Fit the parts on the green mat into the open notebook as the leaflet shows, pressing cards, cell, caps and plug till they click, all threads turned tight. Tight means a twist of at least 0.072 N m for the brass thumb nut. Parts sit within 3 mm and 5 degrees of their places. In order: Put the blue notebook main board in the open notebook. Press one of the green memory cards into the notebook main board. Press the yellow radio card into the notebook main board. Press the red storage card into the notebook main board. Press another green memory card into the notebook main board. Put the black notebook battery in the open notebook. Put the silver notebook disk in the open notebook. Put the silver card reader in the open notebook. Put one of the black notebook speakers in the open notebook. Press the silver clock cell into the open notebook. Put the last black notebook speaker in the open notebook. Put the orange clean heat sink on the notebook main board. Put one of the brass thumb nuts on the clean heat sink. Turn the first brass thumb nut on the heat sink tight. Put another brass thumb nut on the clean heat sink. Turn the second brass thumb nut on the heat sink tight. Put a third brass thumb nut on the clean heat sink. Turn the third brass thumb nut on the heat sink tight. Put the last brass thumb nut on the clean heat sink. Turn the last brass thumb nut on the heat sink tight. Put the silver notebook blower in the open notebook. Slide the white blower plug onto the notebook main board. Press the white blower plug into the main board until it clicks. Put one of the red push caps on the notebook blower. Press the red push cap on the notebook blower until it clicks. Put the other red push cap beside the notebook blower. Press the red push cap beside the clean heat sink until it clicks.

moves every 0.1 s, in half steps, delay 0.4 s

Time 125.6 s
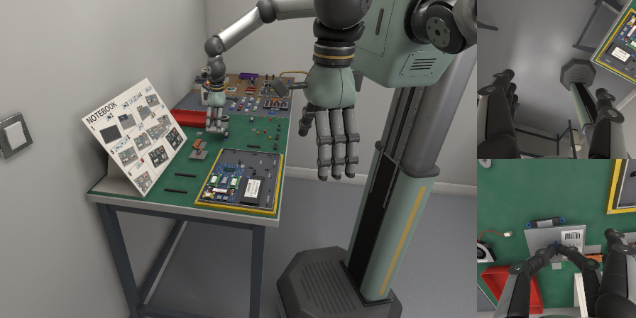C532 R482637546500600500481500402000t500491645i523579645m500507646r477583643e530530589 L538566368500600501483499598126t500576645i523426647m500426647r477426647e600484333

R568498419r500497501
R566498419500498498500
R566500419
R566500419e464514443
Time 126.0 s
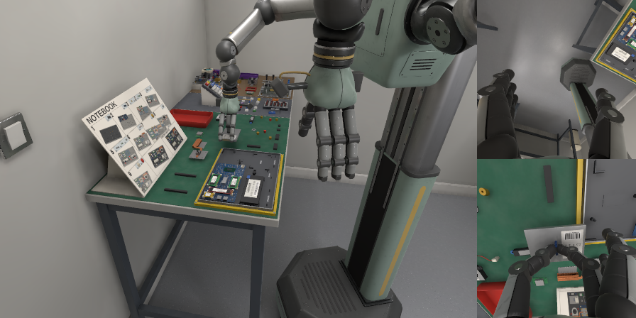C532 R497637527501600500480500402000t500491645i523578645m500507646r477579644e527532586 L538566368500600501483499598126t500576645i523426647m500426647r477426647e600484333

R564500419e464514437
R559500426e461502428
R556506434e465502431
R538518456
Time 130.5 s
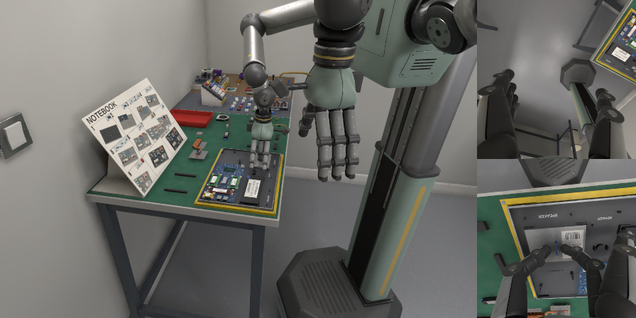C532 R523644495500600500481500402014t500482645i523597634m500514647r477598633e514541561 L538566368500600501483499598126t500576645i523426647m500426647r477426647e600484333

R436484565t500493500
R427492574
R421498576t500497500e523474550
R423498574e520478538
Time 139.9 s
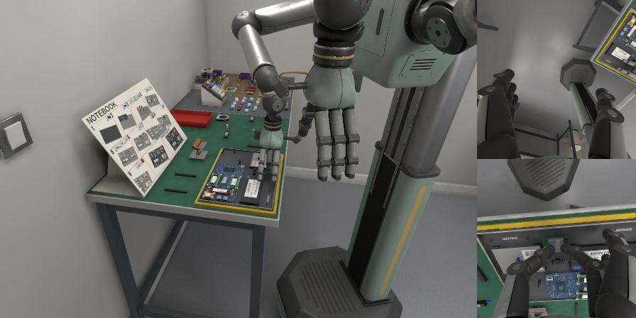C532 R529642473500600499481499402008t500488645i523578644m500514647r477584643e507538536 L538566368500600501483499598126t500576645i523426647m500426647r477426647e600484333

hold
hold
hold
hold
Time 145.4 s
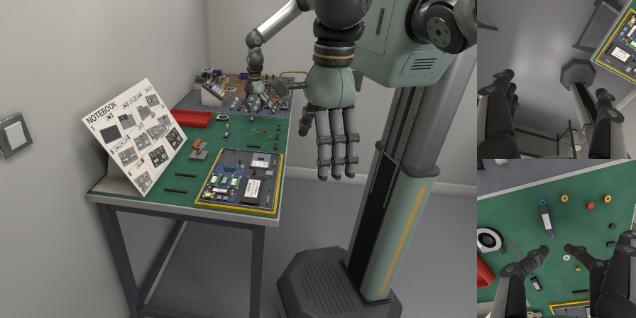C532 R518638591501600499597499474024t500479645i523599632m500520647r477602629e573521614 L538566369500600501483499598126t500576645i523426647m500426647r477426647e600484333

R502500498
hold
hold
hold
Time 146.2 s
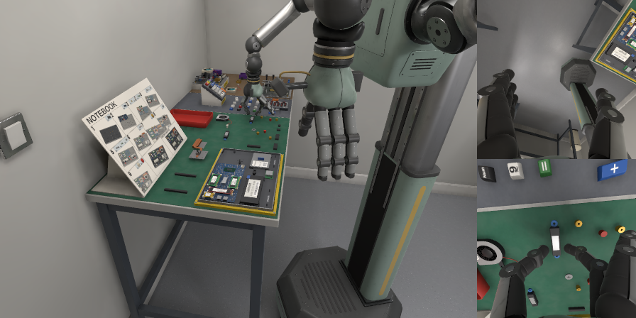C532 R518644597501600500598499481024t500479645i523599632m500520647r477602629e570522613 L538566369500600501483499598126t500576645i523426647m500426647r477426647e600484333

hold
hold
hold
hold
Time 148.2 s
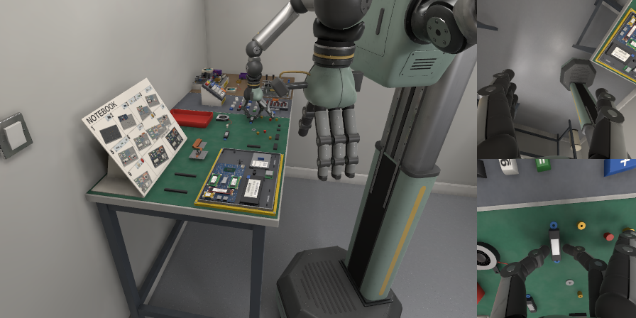C532 R518648597500600500598500481017t500481645i523598633m500516647r477602629e568522613 L538566369500600501483499598126t500576645i523426647m500426647r477426647e600484333

Rt500504500m500495500
Rt500504500m500499500
Rt500505500
Rm500501499
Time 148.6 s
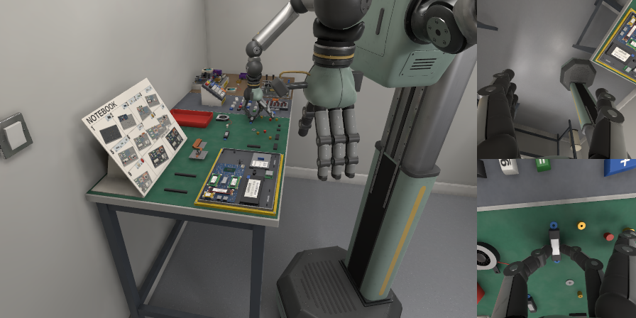C532 R518648597500600500598500481008t500485645i523598633m500511647r477602629e568522613 L538566369500600501483499598126t500576645i523426647m500426647r477426647e600484333

Rt500504500
Rt500501500m500498499
Rt500503499i500504497m500493498r500499502
Rt500505497i500501499m500489496r500496504
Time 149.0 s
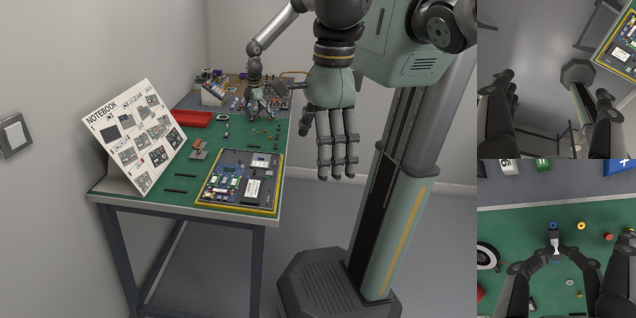C532 R518648597500600500598500481002t500490645i523598633m500510647r477602629e568522613 L538566368500600501483499598126t500576645i523426647m500426647r477426647e600484333

Rt500507496i500497503m500486494r500494505
Ri500493505r500492506
Ri500494505r500492506
Ri500493505r500495504
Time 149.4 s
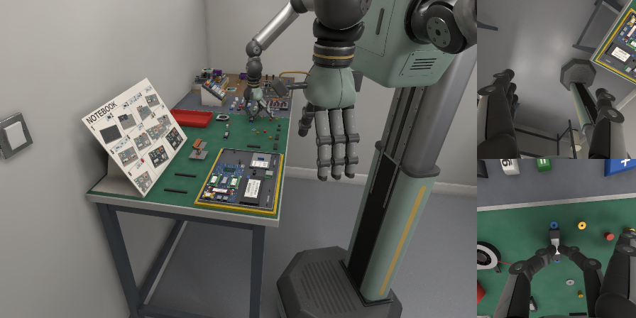C532 R517648597500600500598500481000t500491645i523600632m500509646r477602630e568522613 L538566368500600501483499598126t500576645i523426647m500426647r477426647e600484333

Ri500493504r500498501
R502498500
R502488500i500494504
R502476500i500493504r500496502
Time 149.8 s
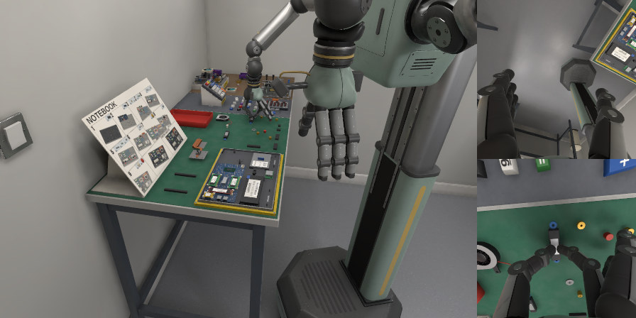C532 R518648597500600500598500481000t500490645i523593637m500508646r477589640e568522613 L538566368500600501483499598126t500576645i523426647m500426647r477426647e600484333

R502456496i500493504r500494503
R505446487i500497502
R510456457i500498501r500494503
R514474422r500495503
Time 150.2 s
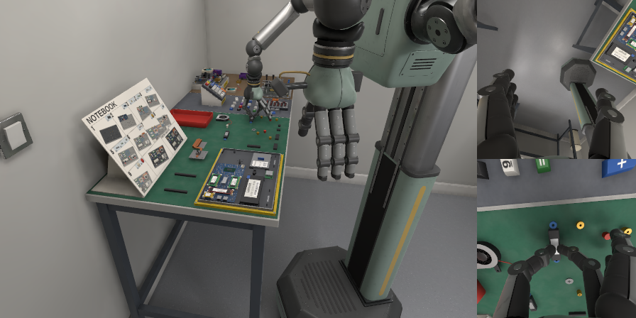C532 R518646597500600500598500481000t500490645i523585642m500508646r477588640e570522613 L537566369500600501483499598126t500576645i523426647m500426647r477426647e600484333

R519490404i500500499r500495502
R518498398i500499500
R518500398
R520498398i500497501
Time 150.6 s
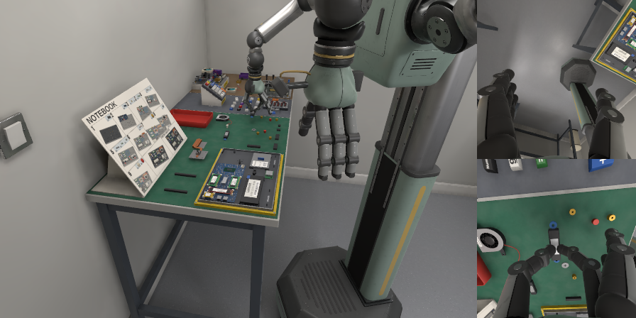C532 R519637588500600500598500481000t500490645i523581644m500508646r477581644e573521614 L538565369500600501483499598126t500576645i523426647m500426647r477426647e600484333

R520498400
R522500397
R520500398
R520498398e413514452
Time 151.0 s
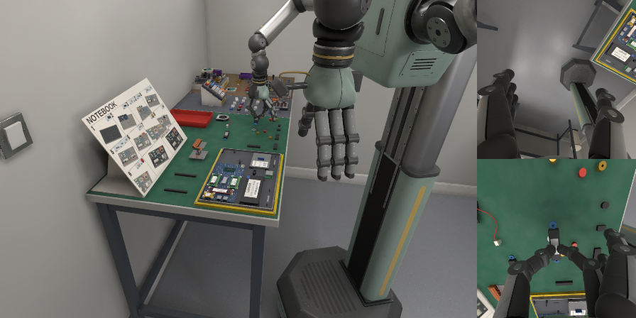C532 R523637565500600500598500481000t500490645i523580644m500508646r477578645e564522611 L537566368500600501483499598126t500576645i523426647m500426647r477426647e600484333

R520498398
R518498400
R520500398
R520500400e415524412
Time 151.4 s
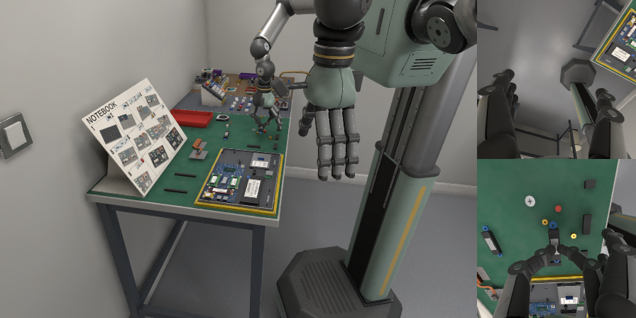C532 R528637542500600500598500481000t500490645i523578645m500508646r477578645e546526603 L538566368500600501483499598126t500576645i523426647m500426647r477426647e600484333

R520498400e420522401
R520498400e427524395
R520500402e439524393
R518502414e454520402
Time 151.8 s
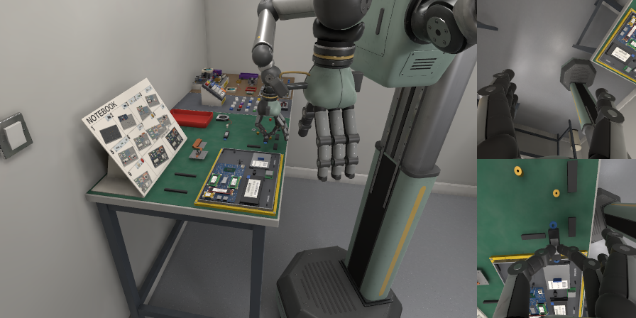C532 R532637520500600500598500481000t500490645i523578645m500508646r477578645e527531586 L538566368500600501483499598126t500576645i523426647m500426647r477426647e600484333

R512514441
R509526469
R505520491498498500500
hold
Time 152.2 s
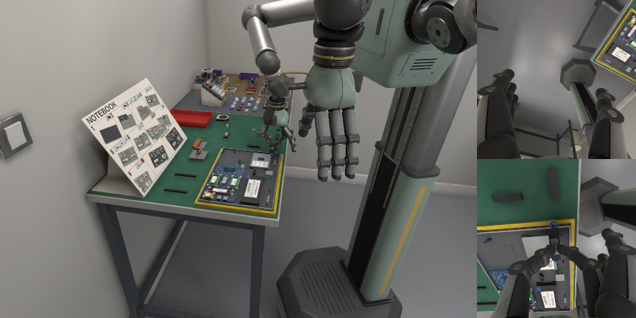C532 R536637499500600500598500481000t500490645i523578645m500508646r477578645e514536563 L537566368500600501483499598126t500576645i523426647m500426647r477426647e600484333

R500500504
hold
hold
hold
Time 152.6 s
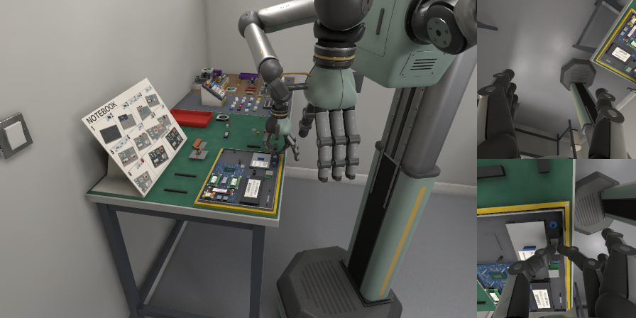C532 R537641495500600500598500482000t500490645i523578645m500508646r477578645e513540558 L538566368500600501483499598126t500576645i523426647m500426647r477426647e600484333

hold
R502498504
hold
hold
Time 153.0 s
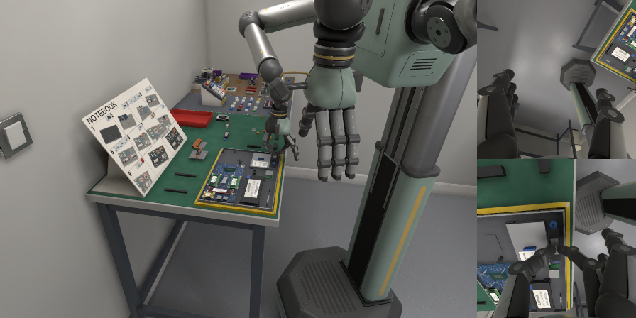C532 R536641495500600500598500482000t500490645i523578645m500508646r477578645e513540558 L538566368500600501483499598126t500576645i523426647m500426647r477426647e600484333

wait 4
R502506502500502500500
R504512502
R504512502
R502512502
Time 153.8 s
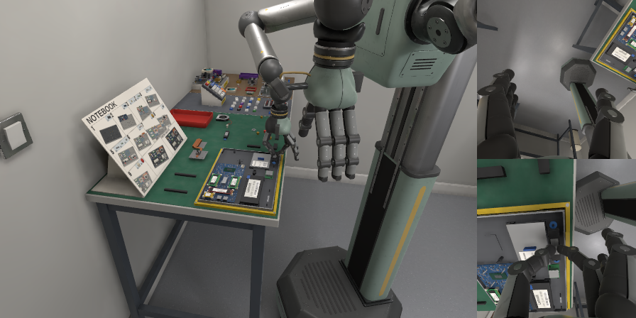C532 R537641495500600500598500482000t500490645i523578645m500508646r477578645e513540558 L538566368500600501483499598126t500576645i523426647m500426647r477426647e600484333

R500510500
R500508500500502500500
R502506502
R502506502500500500500
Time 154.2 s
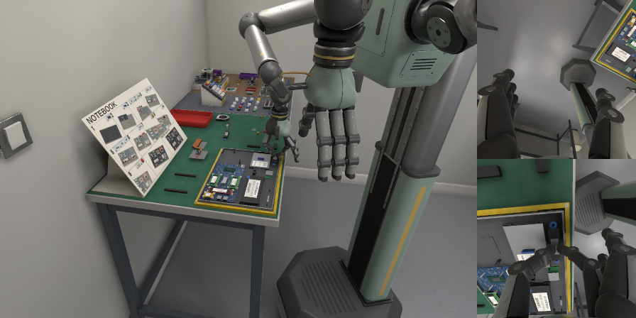C532 R537643495500600500598500481000t500490645i523578645m500508646r477578645e513542558 L538566368500600501483499598126t500576645i523426647m500426647r477426647e600484333

hold
hold
hold
hold
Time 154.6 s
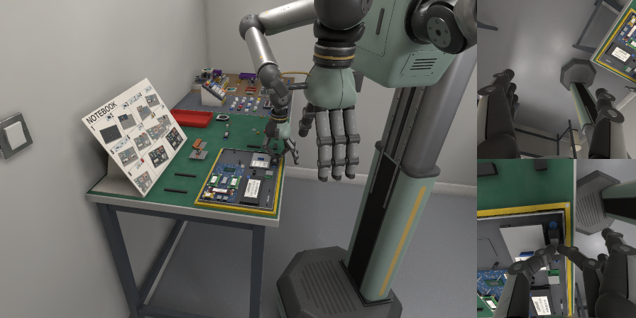C532 R537645495500600500598500481000t500490645i523578645m500508646r477578645e514543558 L538566368500600501483499598126t500576645i523426647m500426647r477426647e600484333

hold
Rt500507497i500502499m500489495r500502499
Rt500502499i500511495m500496498r500511495
Rt500496500i500520488m500504500r500518490
Rt500493500m500507500r500518489
Rt500492501i500513491m500508501r500515488
Rt500492501i500509493m500505501r500509492
Rt500494501
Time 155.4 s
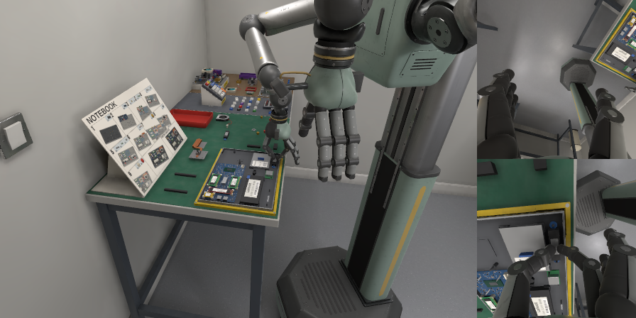C532 R537645495500600500598500481001t500490644i523587641m500508646r477587641e514543558 L538566368500600501483499598126t500576645i523426647m500426647r477426647e600484333

hold
R500488502t500499500
R500466502
R498456518t500497500m500504500
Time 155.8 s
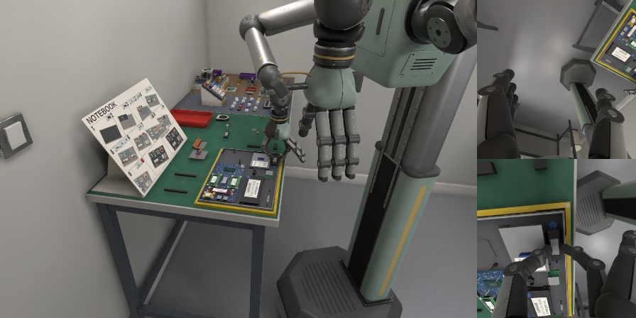C532 R537646495500600500598500481014t500483645i523601630m500515647r477601630e514543558 L538566368500600501483499598126t500576645i523426647m500426647r477426647e600484333

R491462547m500505500
R485474574t500497500
R483490592
R482498598e556470599
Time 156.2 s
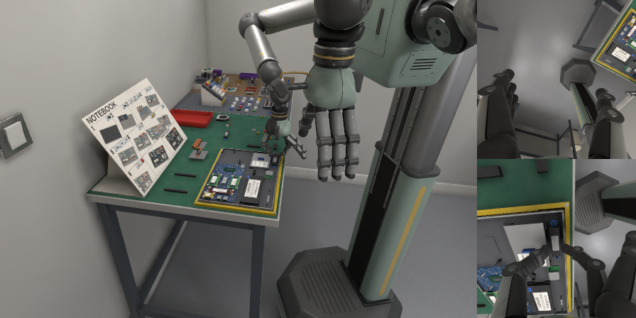C532 R536640496500600500598500481016t500481645i523602629m500516647r477602629e513539560 L538566368500600501483499598126t500576645i523426647m500426647r477426647e600484333

R478500601e564468594
R478498599
R479498596
R479500596
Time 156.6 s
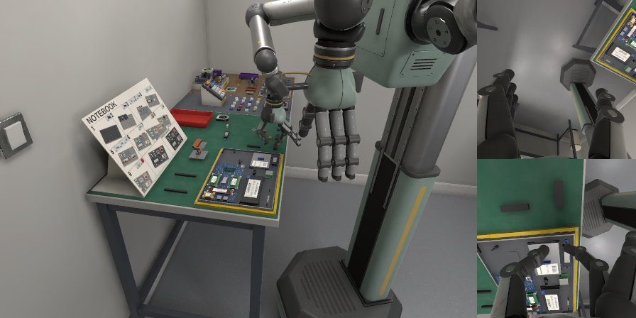C532 R532637514500600500598499481023t500479645i523602629m500520647r477602629e523533580 L538566368500600501483499598126t500576645i523426647m500426647r477426647e600484333

R479500596
R479498596
R479498596
R481500592
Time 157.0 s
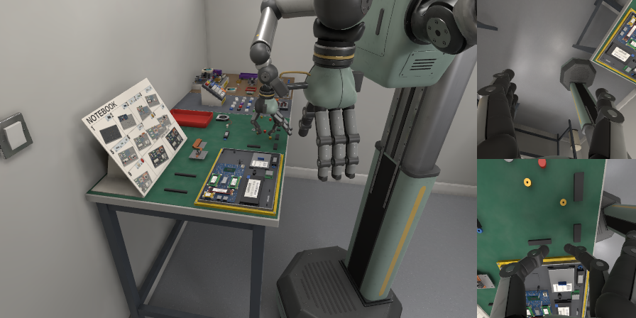C532 R527637536501600500598499481024t500479645i523602629m500520647r477602629e540527599 L538566368500600501483499598126t500576645i523426647m500426647r477426647e600484333

R483502588
R485512576
R489526551
R495536531
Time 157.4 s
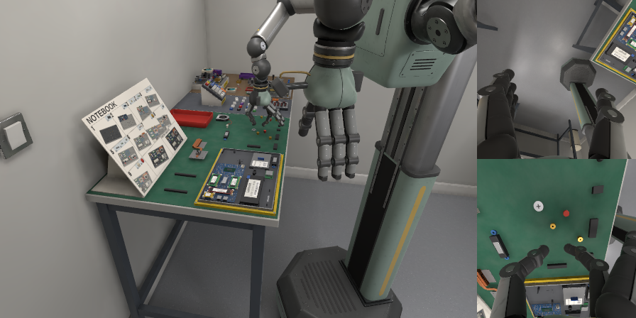C532 R522637556500600499598499481024t500479645i523602629m500520647r477602629e556524608 L538566369500600501483499598126t500576645i523426647m500426647r477426647e600484333

R499538512
R500530502
Re483498494
hold
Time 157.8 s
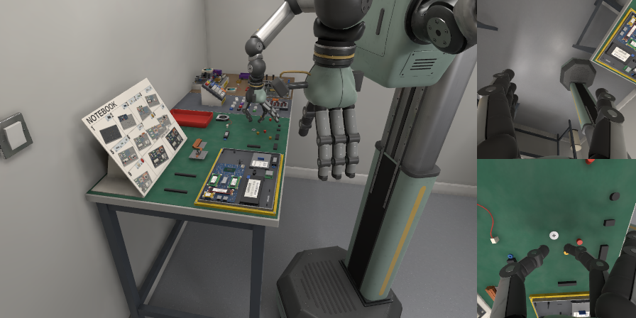C532 R519642569500600500598499481024t500479645i523602629m500520647r477602629e561524610 L538566369500600501483499598126t500576645i523426647m500426647r477426647e600484333

hold
hold
hold
hold
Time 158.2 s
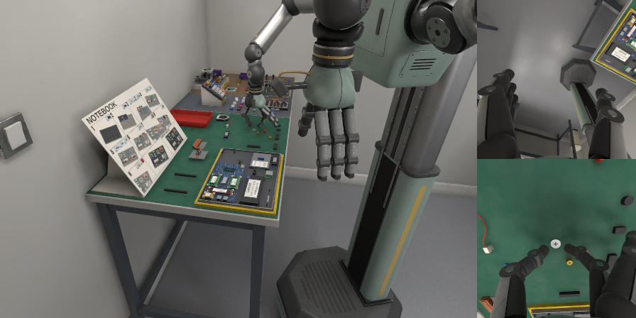C532 R519646569500600500598500481024t500479645i523602629m500520647r477602629e558524609 L537566368500600501483499598126t500576645i523426647m500426647r477426647e600484333

R502498498
hold
hold
hold
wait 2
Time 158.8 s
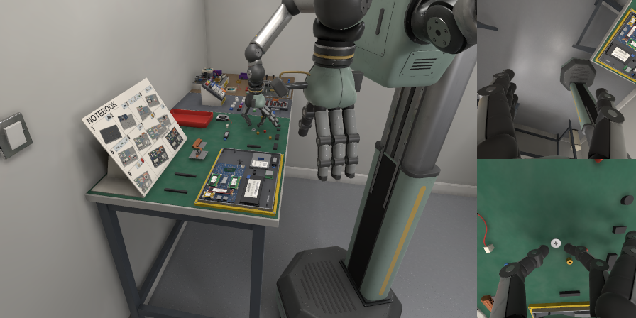C532 R519646569500600500598500481024t500479645i523602629m500520647r477602629e558524609 L538566368500600501483499598126t500576645i523426647m500426647r477426647e600484333

hold
R502512498500498500500
R502522498
R502520500
R502512500
hold
R502500500
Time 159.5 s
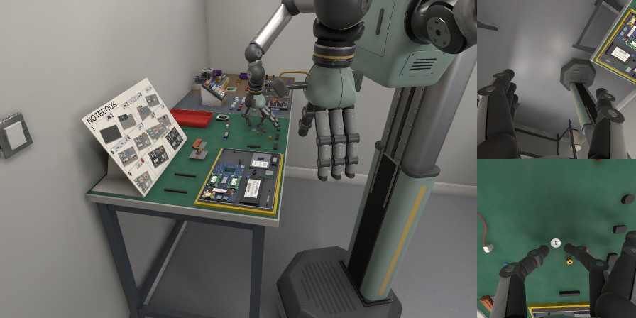C532 R519648569500600500598500482024t500479645i523602629m500520647r477602629e556525608 L538566368500600501483499598126t500576645i523426647m500426647r477426647e600484333

Rt500501500m500498500
Rt500505500m500495500
hold
Rt500505500m500494500
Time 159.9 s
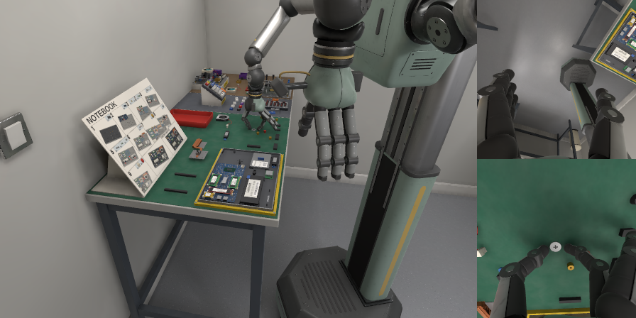C532 R519650569500600500598500482024t500479645i523602629m500520647r477602629e556526608 L538566368500600501483499598126t500576645i523426647m500426647r477426647e600484333

R500500502500500502500t500505500m500494499
Rt500505500m500494500
Rt500505500m500494500
Rt500505500m500498500
Rt500505500m500500499
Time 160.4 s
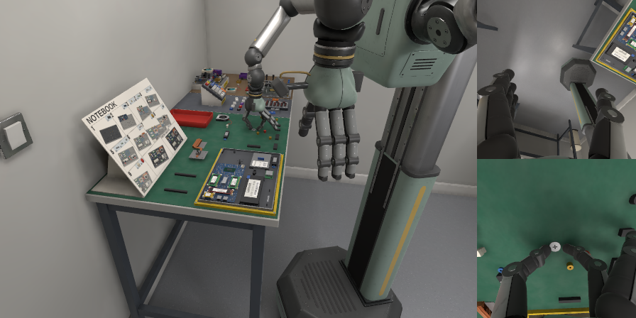C532 R519650569501600500598499482016t500483645i523602629m500517647r477602629e556526608 L538566368500600501483499598126t500576645i523426647m500426647r477426647e600484333

R502502500t500505500
Rt500505500
Rt500502500m500499500
Rt500504498i500499501m500494498r500500501
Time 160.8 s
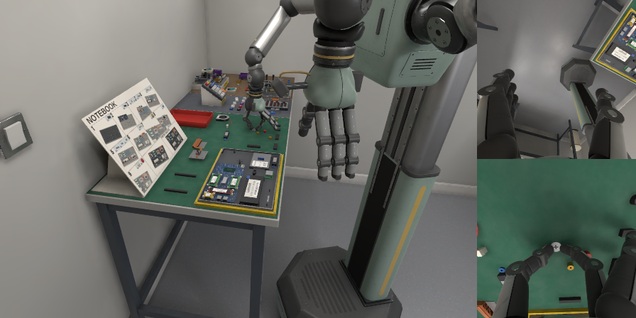C532 R519650569500600500598500482008t500487645i523602629m500513647r477602629e556526608 L538566368500600501483499598126t500576645i523426647m500426647r477426647e600484333

Rt500507496i500495504m500488496r500498502
Rt500509496i500494505m500486495r500494505
Rt500507497i500494505r500494505
Ri500494505r500494505
Ri500494505r500494505
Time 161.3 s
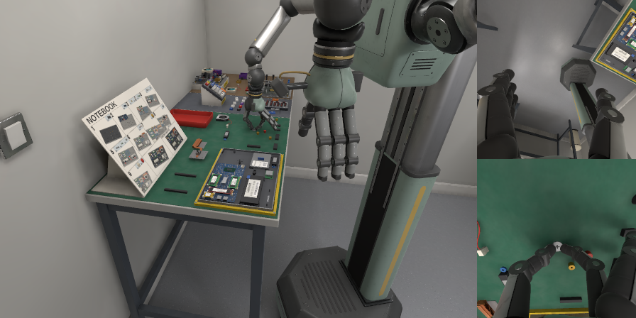C532 R519650569499600500598501482004t500491645i523602630m500512646r477603629e556526608 L538566368500600501483499598126t500576645i523426647m500426647r477426647e600484333

Ri500493505r500493505
R502500500i500494504r500493504
R502492500r500493504
R502478500i500496502r500493504
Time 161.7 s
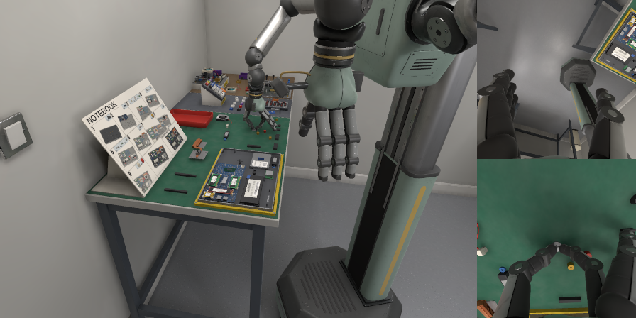C532 R519650569500600500598500482002t500491644i523595636m500512646r477596634e556526608 L538566368500600501483499598126t500576645i523426647m500426647r477426647e600484333

R502458500i500496502r500493504
R503446494i500496502r500493504
R503448470i500495502r500493504
R498456440
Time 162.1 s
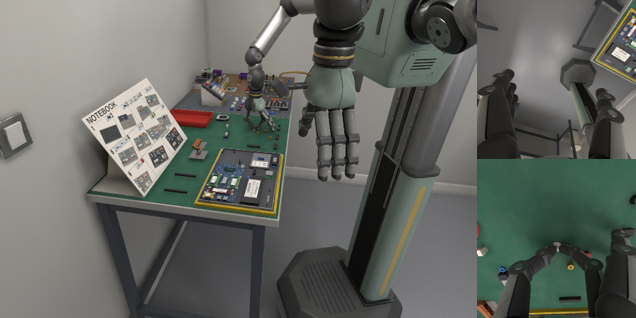C532 R519649569500600500598500482002t500491644i523588640m500511646r477588640e557525609 L537566368500600501483499598126t500576645i523426647m500426647r477426647e600484333

R498476416i500495502
R497492404i500496502
R498498400
R500500398e414514444
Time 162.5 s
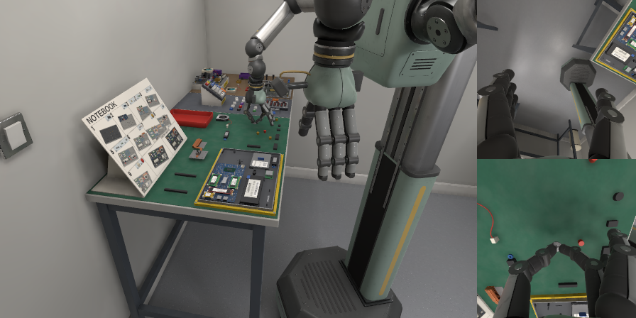C532 R519639564500600500598500482002t500491645i523583643m500511646r477580644e558523609 L538565369500600501483499598126t500576645i523426647m500426647r477426647e600484333

R500500400e416512438
R498498400e416514426
R498498402
R498500400
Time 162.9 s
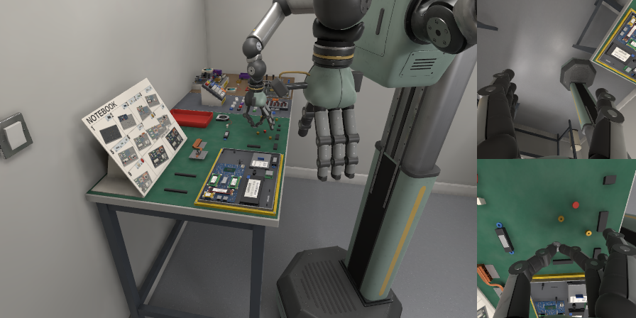C532 R518637543500600500598500482002t500491645i523578645m500511646r477578645e541526600 L537566368500600501483499598126t500576645i523426647m500426647r477426647e600484333

R500500400
R500498401
R498498402e449514407
R498498400e452508402
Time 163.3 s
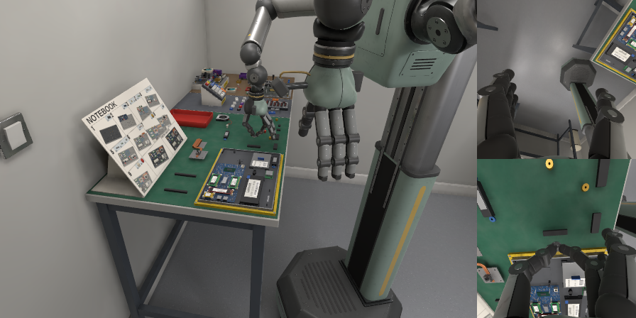C532 R518637521500600500598500482002t500491645i523578645m500511646r477578645e524530583 L538566368500600501483499598126t500576645i523426647m500426647r477426647e600484333

R498498402
R499500404
R500506416
R501514434
